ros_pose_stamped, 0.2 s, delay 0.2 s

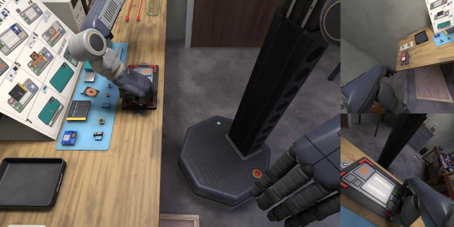R 424 -74 865, 9 -5 -99, -89 44 -11, 19, tips 17 23 106, 17 69 105, 6 44 74, -10 40 66, -22 39 59. L 333 359 1116, 0 0 -100, -100 0 0, 96, tips 15 12 123, 21 -106 124, 4 -106 125, -13 -107 122, -28 -104 102. Base. Camera 536 389 1420, -26 -53 -81, -89 45 -1
right_pose: {position: {x: 0.4240, y: -0.0739, z: 0.8647}, orientation: {x: -0.526, y: 0.849, z: -0.045, w: 0.027}}
right_gripper: {position: 0.0187}
right_thumb: {thumb_x: 0.0168, thumb_y: 0.0225, thumb_z: 0.1061}
right_index: {index_x: 0.0174, index_y: 0.0688, index_z: 0.1051}
right_middle: {middle_x: 0.0062, middle_y: 0.0438, middle_z: 0.0742}
right_ring: {ring_x: -0.0101, ring_y: 0.0399, ring_z: 0.0661}
right_little: {little_x: -0.0216, little_y: 0.0394, little_z: 0.0594}
left_pose: {position: {x: 0.3332, y: 0.3591, z: 1.1163}, orientation: {x: 0.707, y: -0.707, z: 0.000, w: 0.002}}
left_gripper: {position: 0.0960}
left_thumb: {thumb_x: 0.0150, thumb_y: 0.0120, thumb_z: 0.1231}
left_index: {index_x: 0.0211, index_y: -0.1057, index_z: 0.1242}
left_middle: {middle_x: 0.0040, middle_y: -0.1062, middle_z: 0.1253}
left_ring: {ring_x: -0.0125, ring_y: -0.1069, ring_z: 0.1215}
left_little: {little_x: -0.0282, little_y: -0.1044, little_z: 0.1022}
base: {forward: 0.0000, left: 0.0000, turn_left: 0.000}

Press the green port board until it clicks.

right_pose: {position: {x: 0.4362, y: -0.0740, z: 0.8779}, orientation: {x: -0.499, y: 0.865, z: -0.052, w: 0.030}}
right_gripper: {position: 0.0352}
right_thumb: {thumb_x: 0.0158, thumb_y: 0.0156, thumb_z: 0.1071}
right_index: {index_x: 0.0147, index_y: 0.0880, index_z: 0.1111}
right_middle: {middle_x: 0.0062, middle_y: 0.0439, middle_z: 0.0736}
right_ring: {ring_x: -0.0101, ring_y: 0.0399, ring_z: 0.0663}
right_little: {little_x: -0.0211, little_y: 0.0391, little_z: 0.0594}
left_pose: {position: {x: 0.3351, y: 0.3585, z: 1.1163}, orientation: {x: 0.707, y: -0.707, z: 0.000, w: 0.001}}
base: {forward: 0.0001, left: -0.0001, turn_left: 0.000}
